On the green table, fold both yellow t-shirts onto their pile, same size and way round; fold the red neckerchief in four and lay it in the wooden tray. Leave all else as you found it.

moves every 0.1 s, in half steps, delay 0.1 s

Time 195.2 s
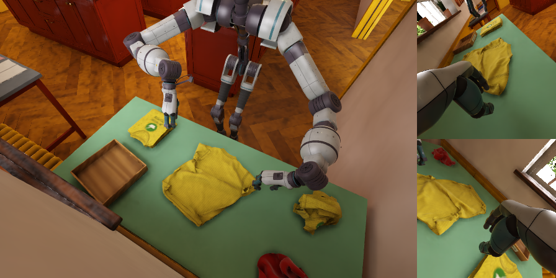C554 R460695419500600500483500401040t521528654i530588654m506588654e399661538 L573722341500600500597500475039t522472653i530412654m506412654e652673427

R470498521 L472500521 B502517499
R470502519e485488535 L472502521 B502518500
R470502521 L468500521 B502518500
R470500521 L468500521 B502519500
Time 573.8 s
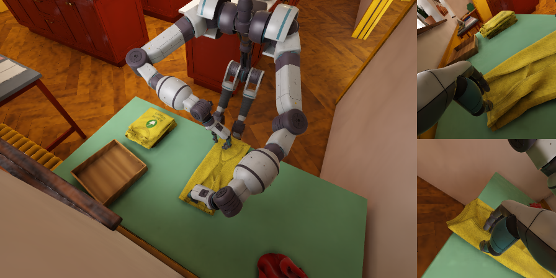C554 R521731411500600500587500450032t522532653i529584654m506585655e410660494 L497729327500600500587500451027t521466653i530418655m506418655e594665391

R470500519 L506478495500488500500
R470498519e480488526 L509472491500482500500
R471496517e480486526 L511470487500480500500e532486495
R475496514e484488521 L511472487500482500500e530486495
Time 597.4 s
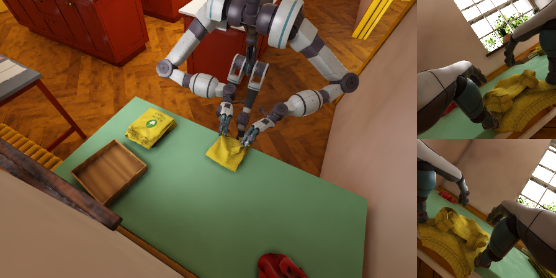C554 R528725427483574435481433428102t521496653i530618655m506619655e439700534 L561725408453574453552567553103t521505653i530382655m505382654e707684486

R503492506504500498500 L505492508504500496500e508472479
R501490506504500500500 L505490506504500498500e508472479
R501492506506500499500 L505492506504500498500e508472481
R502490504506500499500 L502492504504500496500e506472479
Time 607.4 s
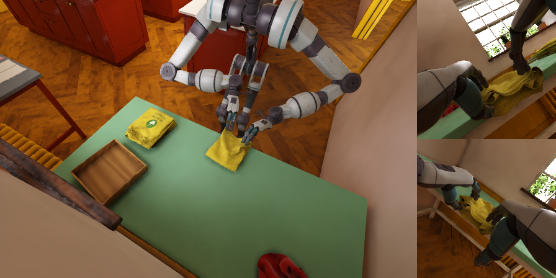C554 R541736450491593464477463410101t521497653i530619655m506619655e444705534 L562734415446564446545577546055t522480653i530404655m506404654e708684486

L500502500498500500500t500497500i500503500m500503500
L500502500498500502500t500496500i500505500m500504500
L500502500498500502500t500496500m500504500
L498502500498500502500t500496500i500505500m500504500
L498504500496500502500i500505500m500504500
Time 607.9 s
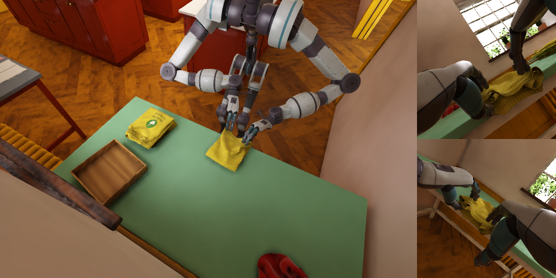C554 R541736449491593464477463410101t521497653i530619655m506619655e444705534 L561734415446563445544577545047t522476653i530409655m506408654e707685487

L498504500t500497500i500505500m500504500
L500502502498500502500t500497500i500505500m500504500
L500502504498500502500t500496500i500505500m500504500
L502502504i500505500m500504500
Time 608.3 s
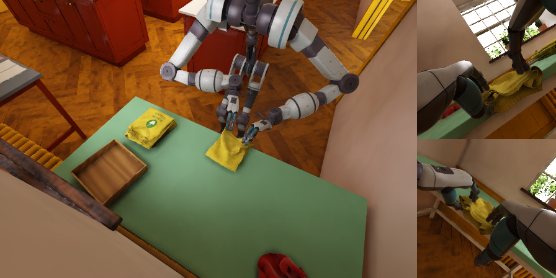C554 R541736449491593464477463410101t521497653i530619655m506619655e444705534 L561735415445561444543579544038t522473653i530415655m506413654e707686489

L504502504t500496500i500505500m500504500
L504500502498500502500t500496500i500505500m500504500
L502502504t499496500i500505500m500504500
L502502504t499496500i500505500m500504500
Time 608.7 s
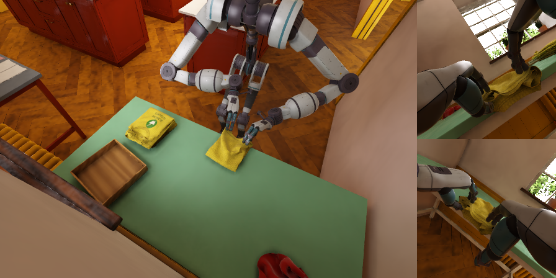C554 R541736449491593464477463410101t521497653i530619655m506619655e444705534 L562735415444560443542580543028t522468653i530421655m506418654e707686490

L502502504t500496500i500505500m500504500
L504502502t500496500i500505500m500504500
L504502504498500502500t500495500i500505500m500504500
L504502504t500495500i500506500m500504500
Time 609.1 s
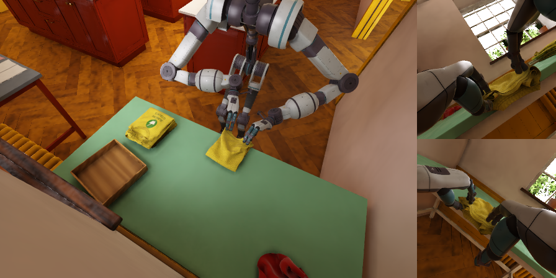C554 R541736449491593464477463410101t521497653i530619655m506619655e444705534 L562735416444560443542580543018t521464653i530427655m506423654e708686490

L502504504t500495500i500506500m500504500
Lt500495500i500506500m500504500
Lt500495500i500506500m500505500
Lt500495500i500507499m500505500
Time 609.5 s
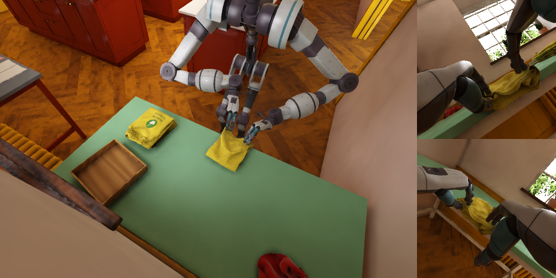C554 R541736450491593464477463410101t521497653i530619655m506619655e444705534 L563736417443559442541581542007t522458653i530433655m506427654e708686491

Lt500495500m500505500
Lt500494500m500505500
Lt500497499m500505500
Lm500505500
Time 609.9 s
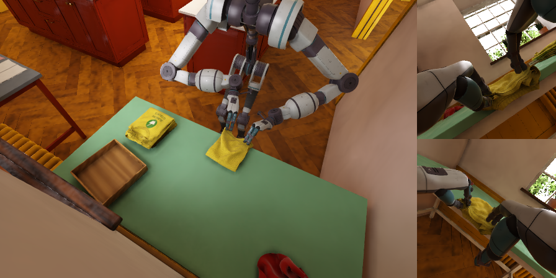C554 R541736450491593464477463410101t521497653i530619655m506619655e444705534 L563736417443559442541581542002t521457655i530435656m506433655e708686491

Lm500506500
Lt500492498i500506498m500501499
Lt501486497i500509497m500502498
Lt501481495i499512496m500503497
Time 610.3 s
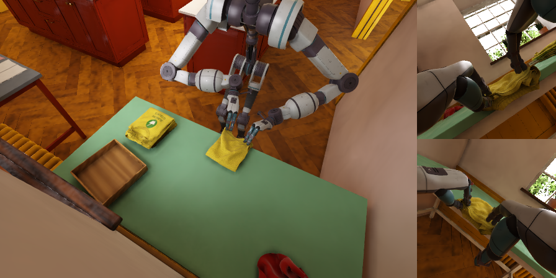C554 R541736449491593464477463410101t521497653i530619655m506619655e444705534 L563736417443559442541581542001t521457654i530436655m506436655e708686491

Lt501481494i499513495
Lt501481494
hold
L502500502
L504498504498500500500
L507496507498500502500
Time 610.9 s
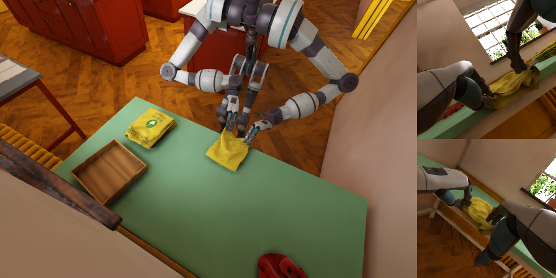C554 R541736449491593464477463410101t521497653i530619655m506619655e444705534 L563736417443559442541581542000t522455654i531436656m506436654e708686491

L507496509498500502500
L507496511498500502500
L509498511496500502500
L509498513496500502500
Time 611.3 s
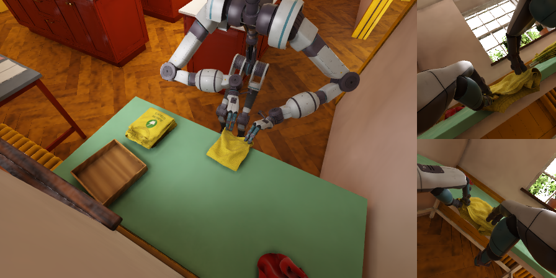C554 R541736449491593464477463410101t521497653i530619655m506619655e444705534 L564735419442557442540582541000t522455654i531436655m506436654e709685492

L509500513498500502500
L509500513498500502500
L509502513498500502500
L509502513496500502500
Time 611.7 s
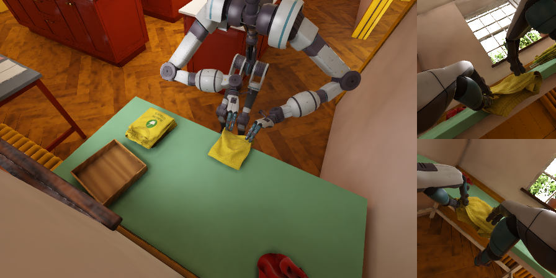C554 R541736449491593464477463410101t521497653i530619655m506619655e444705534 L566734421442555440539583539000t522455654i531436655m506436654e710683493

L509502513
L509502511498500502500
L507502507
L503504506498500502500
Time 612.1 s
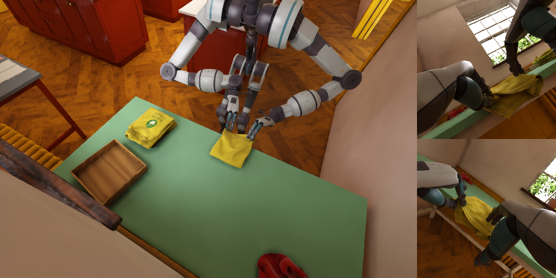C554 R541736449491593464477463410101t521497653i530619655m506619655e444705534 L568735424441553440537585538000t522455654i531436655m506436654e711682494

L500502502
hold
hold
hold
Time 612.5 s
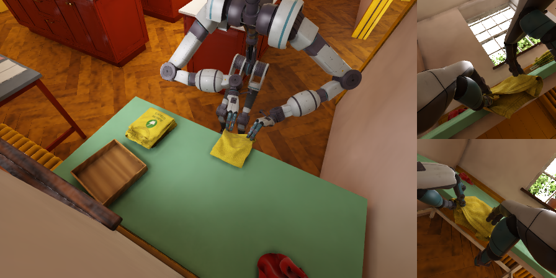C554 R541736449491593464477463410101t521497653i530619655m506619655e444705534 L568735424440552439537585537000t522455654i531436655m506436654e711682494

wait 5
R500502502498502500500t500499500i500501500m500501500 L504506502502498500500
R500502502496504502500t500495500i500505500m500505500e506502495 L506510503t500493498i499503499m500494501
R502504504494504503500t500492499i500506500m500508499 L505510506t499523503i500471504m499469505
R502500500494502503500t500491499i500509499m500510500 L503504506500498500500t500549500i499447501m500443502
